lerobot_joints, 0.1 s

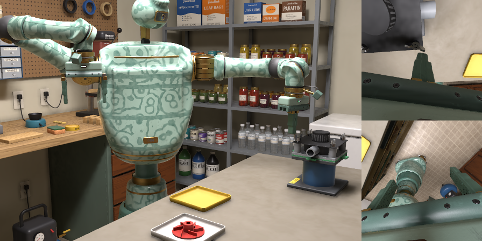R joints 145 54 -123 124 -93 101 -151, 362 -242 332, 0 0 -100, 0 -100 0, 110. L joints 92 78 -86 100 -126 111 9, 424 461 208, -1 -1 -100, 40 -92 0, 0. Torso joints 374. Base. Camera 1692 -227 493, -96 22 -18, 22 98 0
{"right_j1.pos": 145.0, "right_j2.pos": 53.9, "right_j3.pos": -122.8, "right_j4.pos": 124.1, "right_j5.pos": -93.0, "right_j6.pos": 100.6, "right_j7.pos": -150.7, "right_grip.pos": 100, "left_j1.pos": 92.4, "left_j2.pos": 78.0, "left_j3.pos": -86.3, "left_j4.pos": 99.6, "left_j5.pos": -126.0, "left_j6.pos": 111.2, "left_j7.pos": 8.8, "left_grip.pos": 0, "t1.pos": 374.3, "forward.pos": 0.0, "left.pos": 0.0, "turn_left.pos": 0.0}

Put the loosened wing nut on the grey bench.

{"right_j1.pos": 145.0, "right_j2.pos": 53.8, "right_j3.pos": -122.8, "right_j4.pos": 124.0, "right_j5.pos": -93.0, "right_j6.pos": 100.5, "right_j7.pos": -150.8, "right_grip.pos": 100, "left_j1.pos": 93.2, "left_j2.pos": 77.8, "left_j3.pos": -86.2, "left_j4.pos": 98.7, "left_j5.pos": -126.4, "left_j6.pos": 112.4, "left_j7.pos": 7.1, "left_grip.pos": 36, "t1.pos": 374.3, "forward.pos": 0.1, "left.pos": 0.1, "turn_left.pos": 0.0}
